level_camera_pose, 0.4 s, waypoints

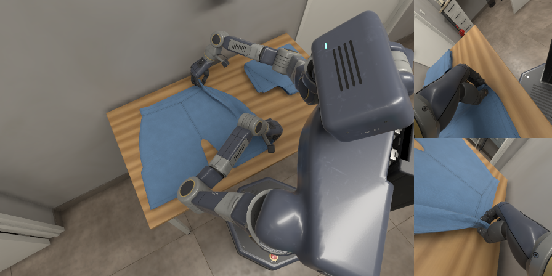R -96 968 791, -2 100 -2, -89 -2 -46, 1, tips 17 41 122, 22 58 126, 4 58 126, -12 49 122, -27 51 109. L 200 957 462, -2 100 -1, -89 -2 -45, 0, tips 15 -42 122, 20 -56 126, 3 -55 126, -13 -50 122, -28 -51 109. Base. Camera 1794, -6 89 45, 100 7 0
R476742448498600498411498454001t500500500i500500500m500500500r500500500l500500500 L550739366498600499411498455000t500500500i500500500m500500500r500500500l500500500 B500500500

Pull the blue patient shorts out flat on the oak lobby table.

R474737447498600498411497454000t504538477i497472486m500484492r500499500l500499500 L547730364499600500411499455000t506463477i499525488m501513493r500502499
